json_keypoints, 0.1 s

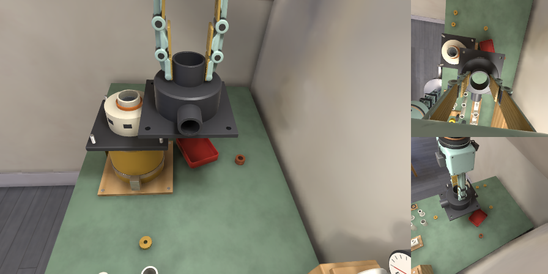R 637 -611 380, 0 -1 -100, 0 -100 1, 58. Camera 250 -584 581, 70 -14 -70, -10 -99 9
{"arm": {"points": [637.4, -609.9, 499.7, 637.0, -572.2, 379.3, 637.3, -650.2, 380.2]}}

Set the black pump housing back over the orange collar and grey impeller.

{"arm": {"points": [662.3, -563.5, 517.6, 661.9, -529.2, 397.7, 662.3, -597.5, 397.6]}}
